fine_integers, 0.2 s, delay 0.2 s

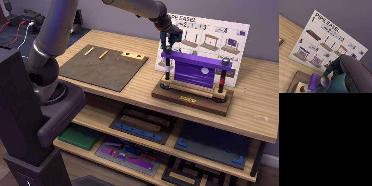R 506 -296 238, 0 0 -100, 98 -20 0, 17, tips 16 24 124, 15 68 125, 7 45 70, -10 42 61, -21 41 56. Base. Camera -499 -653 847, 69 35 -63, 42 -91 -4
50597,-29639,23798,-24338,-19837,-69,1730,1606,2397,12433,1468,6786,12515,682,4469,6984,-994,4231,6144,-2136,4082,5589,0,0,0

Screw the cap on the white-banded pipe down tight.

50585,-29621,23821,-24339,-19824,-51,944,-311,3128,12442,3274,6215,12523,679,4465,6901,-1000,4229,6059,-2139,4086,5557,-6,-2,3
